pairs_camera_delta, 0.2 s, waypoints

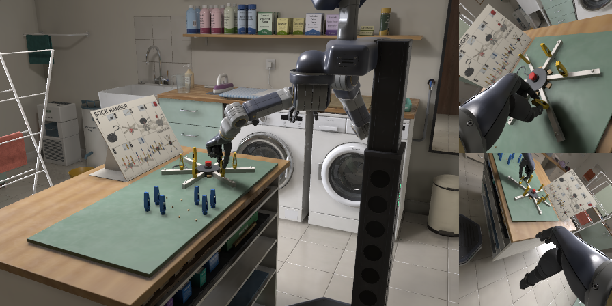R 334 -151 1928, 0 96 30, -94 10 -32, 96, tips 15 -12 123, 21 106 124, 4 106 125, -13 107 122, -28 104 102. L -28 40 1622, 0 95 30, 56 25 -79, 4, tips 15 -32 124, 16 -58 126, 7 -45 63, -10 -43 56, -22 -41 52. Base. Camera 603, -1 -95 -30

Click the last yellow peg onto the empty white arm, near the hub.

R: position x=+0 y=+0 z=+0 rotation rx=-0.1 ry=+0.0 rz=+0.0 | L: position x=-1 y=+0 z=+0 rotation rx=-0.1 ry=+0.1 rz=-0.1 grip=+1 thumb thumb_x=+1 thumb_y=+0 thumb_z=+0 index index_x=+0 index_y=+1 index_z=+0 middle middle_x=+0 middle_y=+0 middle_z=+1 ring ring_x=+0 ring_y=+0 ring_z=+0 little little_x=+1 little_y=+1 little_z=+1 | base forward=+0 left=+0 turn_left=+0.0
